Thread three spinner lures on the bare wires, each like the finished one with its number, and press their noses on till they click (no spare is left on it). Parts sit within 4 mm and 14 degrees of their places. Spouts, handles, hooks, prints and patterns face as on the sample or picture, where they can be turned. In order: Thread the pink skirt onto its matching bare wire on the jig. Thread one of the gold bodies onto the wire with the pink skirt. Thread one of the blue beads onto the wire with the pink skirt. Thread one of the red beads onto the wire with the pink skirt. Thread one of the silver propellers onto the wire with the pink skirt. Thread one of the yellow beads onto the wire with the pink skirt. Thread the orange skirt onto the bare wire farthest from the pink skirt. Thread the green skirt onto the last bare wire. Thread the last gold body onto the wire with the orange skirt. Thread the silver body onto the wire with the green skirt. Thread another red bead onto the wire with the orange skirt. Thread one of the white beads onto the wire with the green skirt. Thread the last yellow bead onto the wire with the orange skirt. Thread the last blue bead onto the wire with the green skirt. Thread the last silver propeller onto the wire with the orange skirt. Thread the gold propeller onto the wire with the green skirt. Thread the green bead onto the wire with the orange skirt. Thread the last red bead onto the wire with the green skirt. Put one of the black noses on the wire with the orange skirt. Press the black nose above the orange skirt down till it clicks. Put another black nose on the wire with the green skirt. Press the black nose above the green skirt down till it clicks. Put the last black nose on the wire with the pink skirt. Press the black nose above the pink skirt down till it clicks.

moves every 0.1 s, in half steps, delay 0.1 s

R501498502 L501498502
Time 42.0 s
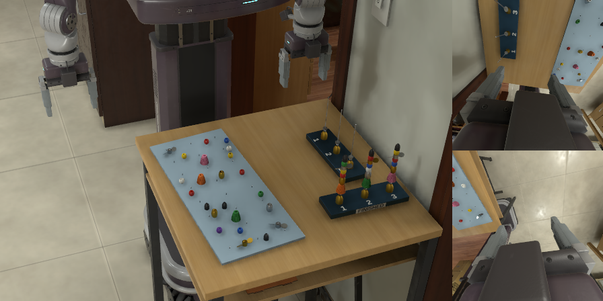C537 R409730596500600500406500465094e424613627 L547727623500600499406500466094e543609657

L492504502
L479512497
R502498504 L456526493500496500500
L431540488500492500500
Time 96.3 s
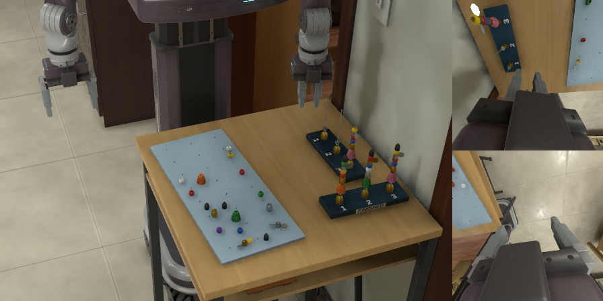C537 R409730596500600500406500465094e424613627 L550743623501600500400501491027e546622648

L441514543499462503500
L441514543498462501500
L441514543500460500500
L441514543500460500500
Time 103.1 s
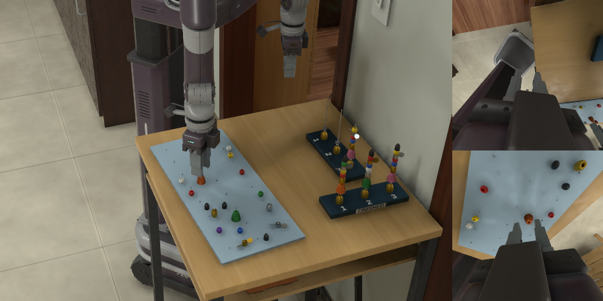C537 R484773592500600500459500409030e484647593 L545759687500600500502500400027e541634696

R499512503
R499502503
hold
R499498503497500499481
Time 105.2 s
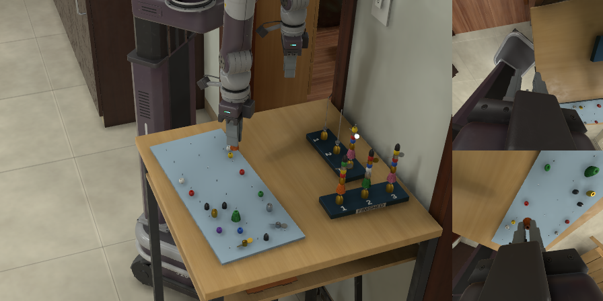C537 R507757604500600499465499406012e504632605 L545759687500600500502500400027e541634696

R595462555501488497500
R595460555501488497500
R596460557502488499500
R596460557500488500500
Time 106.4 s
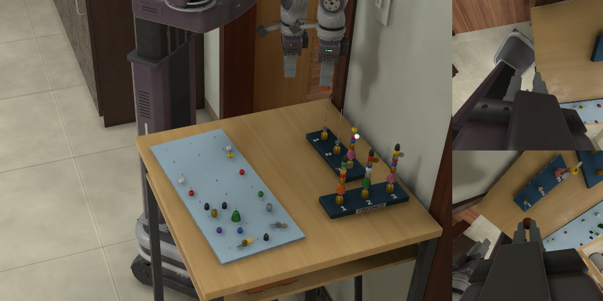C537 R564735636500600499486499401012e533617646 L545759687500600500502500400027e541634696

hold
hold
hold
hold
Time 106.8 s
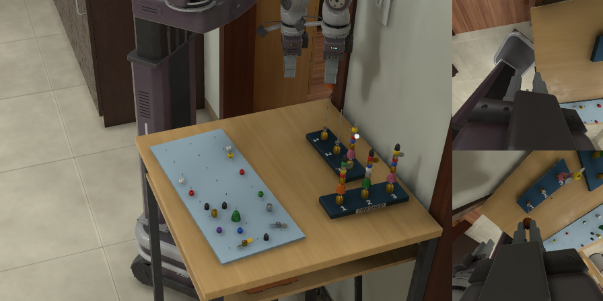C537 R565734636500600500486500401012e533617646 L545759687500600500502500400027e541634696

R497512499
R496526497
R496532497
R497530499
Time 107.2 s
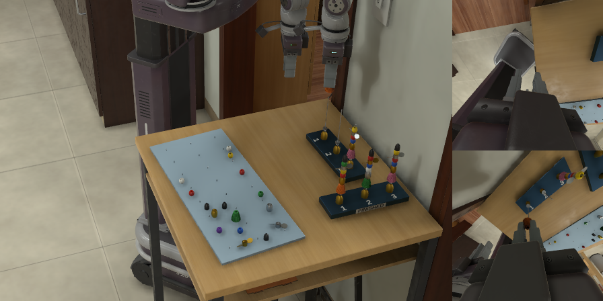C537 R565739636500600500486500401012e535620645 L545759687500600500502500400027e541634696

R498530501
R498532501
R496542502
R496550502
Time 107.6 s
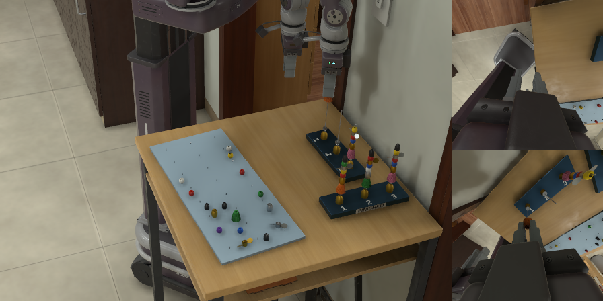C537 R565745635500600500486500401012e537624644 L545759687500600500502500400027e541634696

R499556503
R499556503
R497556504
R497554504
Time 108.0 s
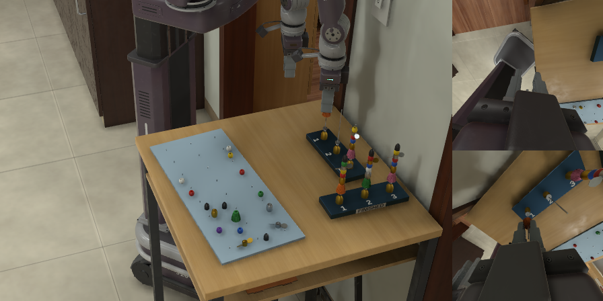C537 R565757635500600500486500401012e542634643 L545759687500600500502500400027e541634696

R497544504
R497530504500500500517
R499514503
hold
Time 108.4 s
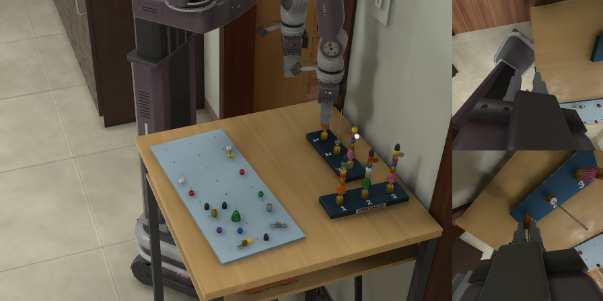C537 R565766635500600500486500401026e545642642 L545759687500600500502500400027e541634696

hold
hold
hold
R498482501
R498462501
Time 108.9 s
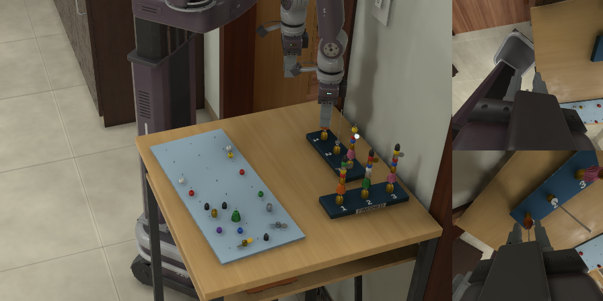C537 R565766635500600500486500401029e545643642 L545759687500600500502500400027e541634696

R499434503
R498412501
R496400496
R489406488
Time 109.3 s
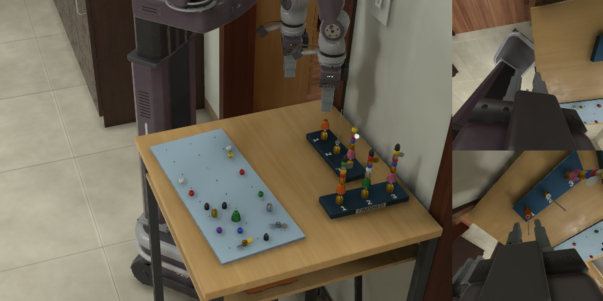C537 R565751635500600500486500401029e541632643 L545759687500600500502500400027e541634696

R475434468
R460468448
R448502432
R441524422500498500500
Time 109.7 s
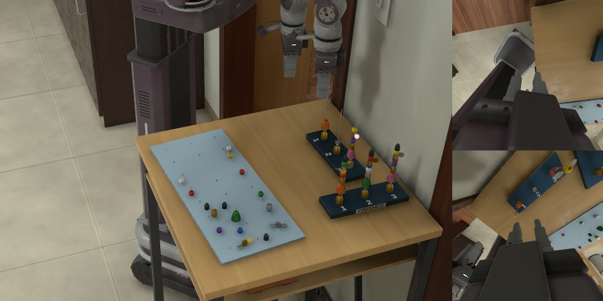C537 R557740625500600500486500401029e532620637 L545759687500600500502500400027e541634696

R434534419
R434534419498498501500
R435534421
R435534421498498501500
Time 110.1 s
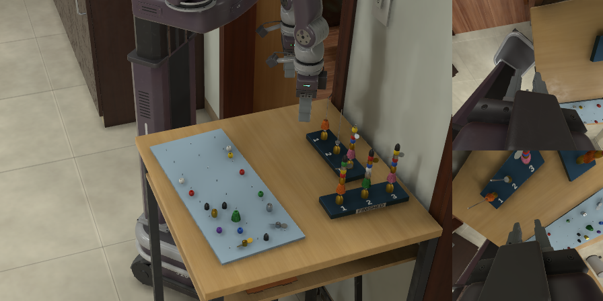C537 R546747611500600501488501401029e528624627 L545759687500600500502500400027e541634696

R435534421
R434536419
R434536419498498501500
R435534421
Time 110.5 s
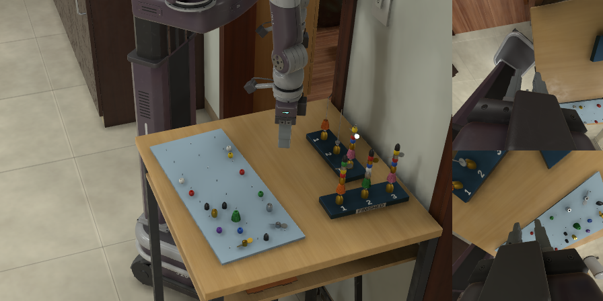C537 R531755592501600501489501401029e518633609 L545759687500600500502500400027e541634696

R437534420
R437534420496498502500
R435534421
R435534421498498501500
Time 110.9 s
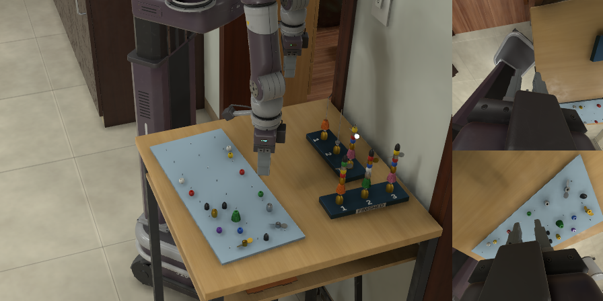C537 R520762577500600501490501400029e510639601 L545759687500600500502500400027e541634696

R438534422
R442532429e456544457 Le499500498
R454524445
R469514464
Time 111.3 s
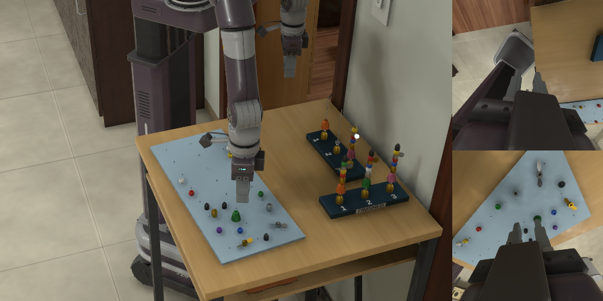C537 R508768561500600501491501400029e500649591 L545759686500600500502500400027e541634696

R485506483
R496500496
hold
hold
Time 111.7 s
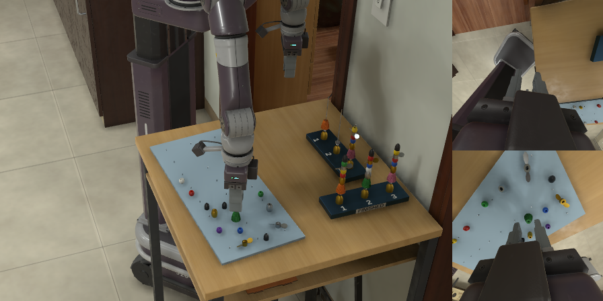C537 R505770558500600500491500400029e497652589 L545759687500600500502500400027e541634696

R498514501
R497528499
R498530501
R501524502
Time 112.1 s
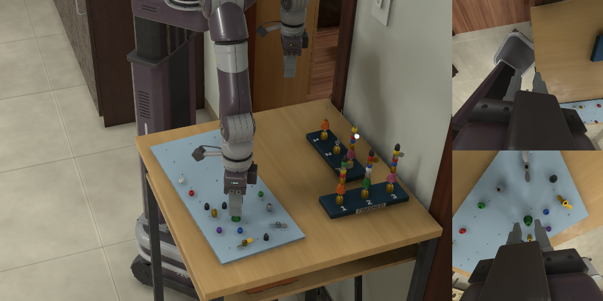C537 R505774557500600501491501400029e497655588 L545759687500600500502500400027e541634696

hold
R499502503
hold
R499498503500500500481
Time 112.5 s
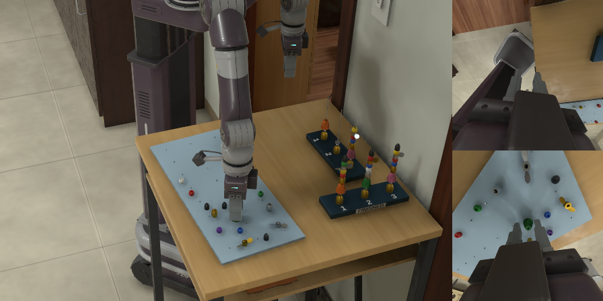C537 R505777557500600500491500400029e497658588 L545759687500600500502500400027e541634696

hold
hold
hold
R499498503497500499497
R499498503497500499506
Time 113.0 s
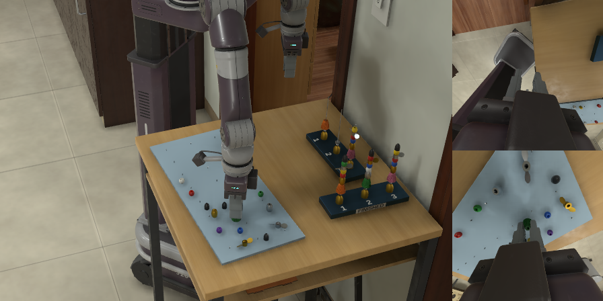C537 R505777557500600500491500400013e497658588 L545759687500600500502500400027e541634696

R499498503500500500500
hold
hold
R500480504
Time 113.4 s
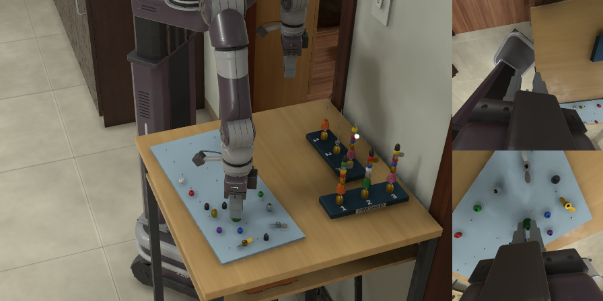C537 R505777557500600500491500400013e497658588 L545759687500600500502500400027e541634696

R506460508
R523440524500498500500
R544430543500496500500
R562434561500492500500
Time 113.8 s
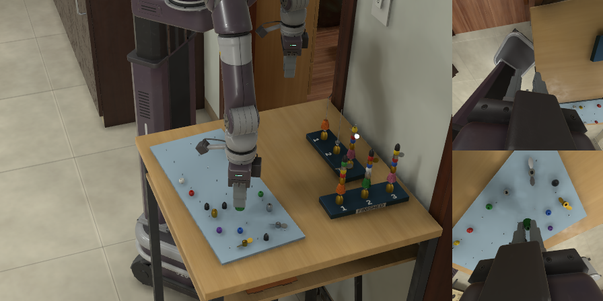C537 R509768560500600499492499400013e499651590 L545759686500600500502500400027e541634696

R572448571502490499500
R576458576502488499500
R578460575502486499500
R579460577502484499500
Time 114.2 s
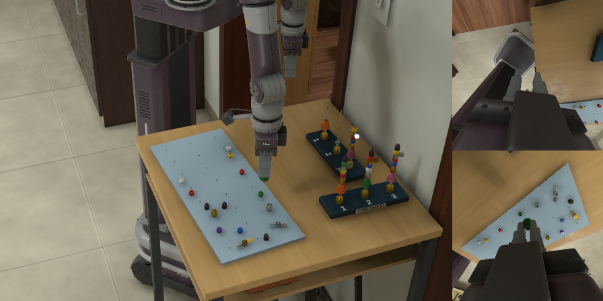C537 R526757576500600499500499400013e512636601 L545759687500600500502500400027e541634696

R580460578502486499500
R580460578502486499500
R579460577502486499500
R579460577502486499500
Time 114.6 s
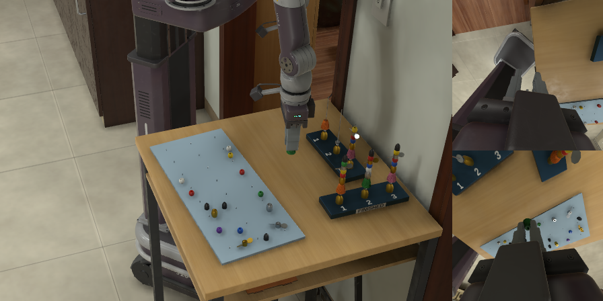C537 R542749592500600499511499401013e523629613 L545759687500600500502500400027e541634696

R579460577502484499500
R579460577502484499500
R579460577502486499500
R579460577502488499500
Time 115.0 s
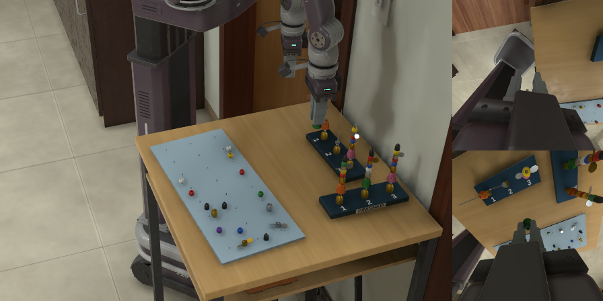C537 R556742605500600499520500402013e529624623 L545759687500600500502500400027e541634696

R575462574502490499500
R558472558
R540480538
R519490520
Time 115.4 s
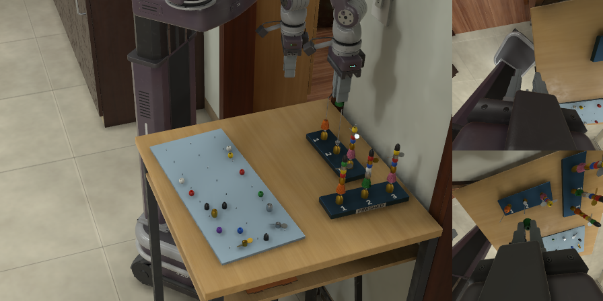C537 R570735618500600500525500403013e534621635 L545759687500600500502500400027e541634696

hold
hold
R498498501
R498500501
R498512501
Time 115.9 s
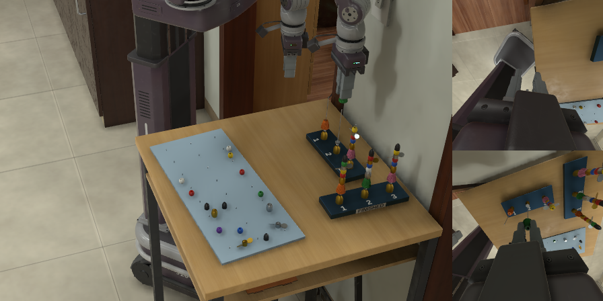C537 R572735619500600500525500403013e535621636 L545759687500600500502500400027e541634696

R496524502
R496530502
R498530501
R498530501
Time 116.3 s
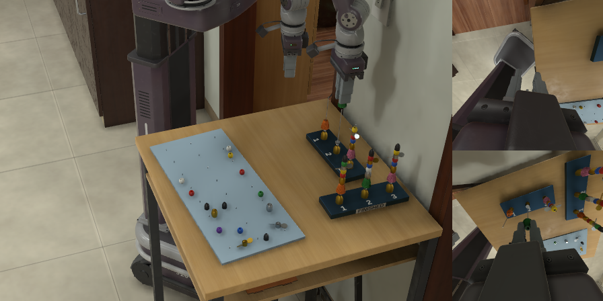C537 R571739619500600500525500403013e537624635 L545759687500600500502500400027e541634696

R498534501
R497542504
R497550504
R499554503
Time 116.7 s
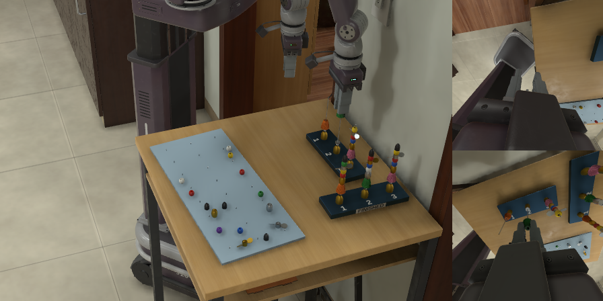C537 R571747619500600500525500403013e539630634 L545759687500600500502500400027e541634696

R498556501
R498556501
R496552502
R497542504
